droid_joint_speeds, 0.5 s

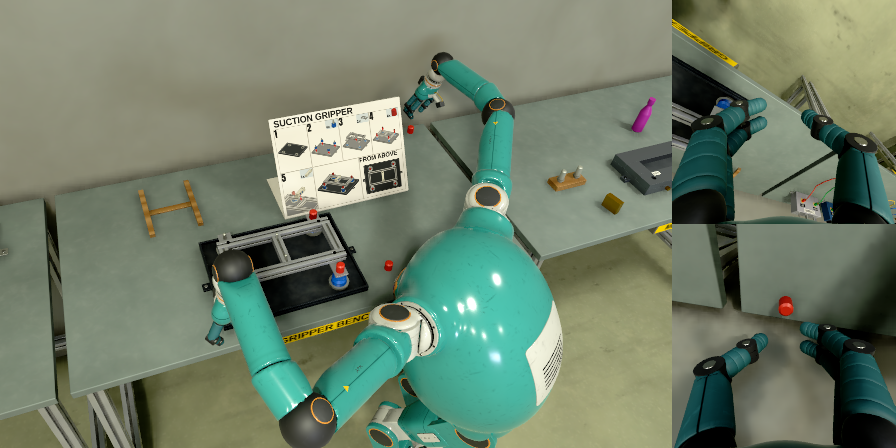R joints 116 100 -102 51 114 -70 -97, 522 -705 92, 29 -9 -95, 33 94 1, 35, tips 0 -27 146, 12 25 147, -12 26 147. L joints 101 119 -52 117 -65 96 119, 381 416 198, 14 0 -99, 0 100 0, 38, tips 0 28 145, 12 -27 147, -12 -27 147. Torso joints 387. Base. Camera -143 887 1242, 36 -60 -72, -82 -56 6

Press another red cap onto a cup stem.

[-0.05, -0.01, 0.00, 0.00, 0.04, 0.05, -0.01, 0.72, 0.000, 0.000, 0.000, 0.000, 0.000, 0.000, 0.000, 0.000, 0.000, 0.00, 0.00, 0.00, 0.00, 0.00, 0.00, 0.00, 0.70, 0.000, 0.000, 0.000, 0.000, 0.000, 0.000, 0.000, 0.000, 0.000, 0.000, 0.000, 0.000, 0.000]
